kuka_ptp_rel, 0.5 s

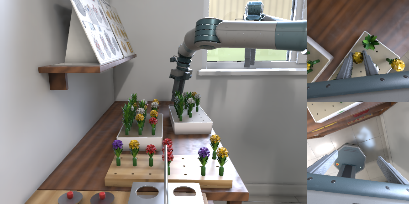R joints 107 28 -82 128 -69 93 -78, 410 -79 301, 1 0 -100, 0 -100 0, 128. L joints 95 16 -106 76 87 -68 48, 749 55 114, 22 -4 -97, -24 -97 -1, 30. Torso joints 658. Base. Camera 202 1231 401, 49 -84 -23, -86 -50 -1

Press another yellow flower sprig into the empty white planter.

R: PTP_REL {A1 -0.50, A2 0.04, A3 -0.35, A4 0.00, A5 -0.61, A6 -0.17, A7 -0.16}
L: PTP_REL {A1 0.00, A2 -0.39, A3 -0.72, A4 -0.67, A5 0.12, A6 0.67, A7 -0.21}
L: GRIP(20.1)
SET_torso({t1 4.0})
